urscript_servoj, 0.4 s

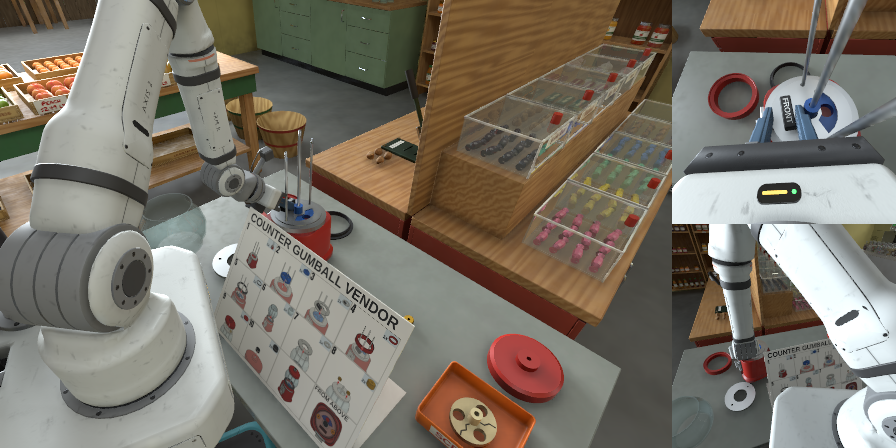R joints -59 44 131 36 -42 -7, 400 392 170, 65 31 -69, 46 -89 3, 31. Torso joints 599. Base. Camera 191 -361 722, 34 70 -63, 91 -42 2
servoj([-1.0274, 0.7708, 2.2808, 0.6310, -0.7297, -0.1152])
rq_move(183)
set_torso([0.599])
set_base([0.000, 0.000, 0.0000])

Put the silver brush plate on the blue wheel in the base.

servoj([-1.0523, 0.7604, 2.3145, 0.6528, -0.7409, -0.0980])
rq_move(185)
